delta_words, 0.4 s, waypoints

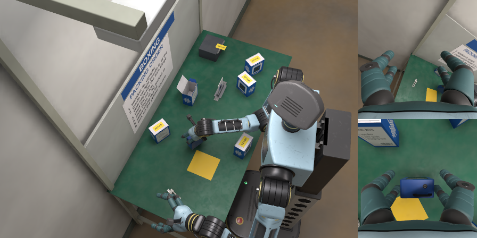R -54 1586 768, -27 91 33, 79 1 61, 87, tips 19 -51 131, 19 52 131, -19 43 132, -19 -44 131. L -162 1249 310, -80 45 40, 20 -42 88, 90, tips 19 53 131, 19 -53 131, -19 -53 131, -19 53 131. Base. Camera 1690, -7 88 47, 100 8 0

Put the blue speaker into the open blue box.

R left 11 up 58 away 7 tipaway 5 ccw 19 tipleft 20 open 1t500500500i500500500m500483499r500517499 L left 36 down 73 away 89 tipnear 1 cw 14 tipleft 6 open 1i500500500m500500500r500500500
